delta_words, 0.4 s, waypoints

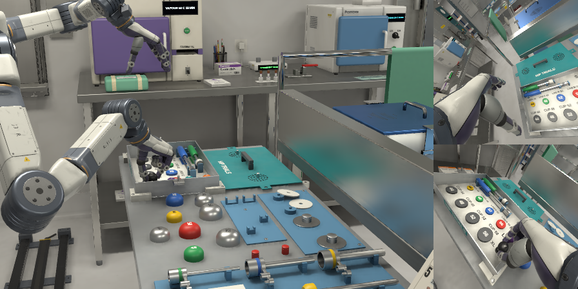R -169 474 1293, -11 98 14, 78 0 62, 12, tips 15 27 124, 16 63 125, 6 45 63, -10 42 56, -22 42 51. L -203 233 1551, 0 100 0, -88 0 -47, 96, tips 15 12 123, 21 -106 124, 4 -106 125, -13 -107 122, -28 -104 102. Base. Camera 526, 0 29 96, 100 1 0

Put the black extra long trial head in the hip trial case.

R right 2 down 8 close 12t501517495i502484494m500499501r500500500l500500500 L left 1 down 1 B500499500
